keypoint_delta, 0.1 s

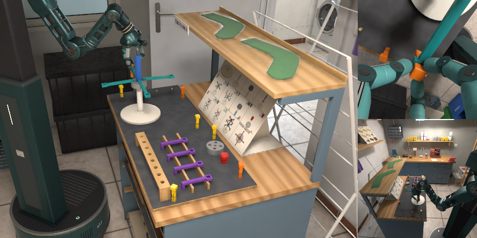R -211 635 1575, -3 100 -4, -95 -4 -30, 20, tips 0 -16 152, 16 9 152, -17 10 153. Base. Camera 834, 0 51 86, 100 -1 0

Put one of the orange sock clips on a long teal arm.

R500500500508501502492501497t500494500i505503500m496502499
